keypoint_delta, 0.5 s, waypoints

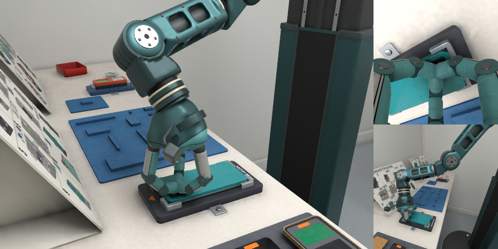R -16 338 496, -1 100 0, -84 0 55, 0, tips 0 -6 136, 5 3 137, -6 4 136. Base. Camera 369, 0 40 92, 100 0 0

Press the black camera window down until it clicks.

R507441510535501473462500523t500475501i521512500m480512500 B500500500
